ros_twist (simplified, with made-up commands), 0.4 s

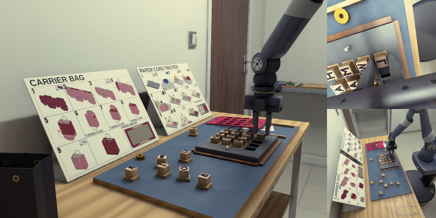R 389 -165 66, 0 -1 -100, -100 0 0, 28. Base. Camera 154 784 337, 54 -82 -20, -84 -55 -1

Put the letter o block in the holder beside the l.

twist: {linear: {x: 0.035, y: 0.139, z: 0.045}, angular: {x: 0.00, y: 0.02, z: 0.19}}
gripper: {position: 0.028}
cmd_vel: {linear: {x: 0.000, y: 0.000}, angular: {z: 0.000}}
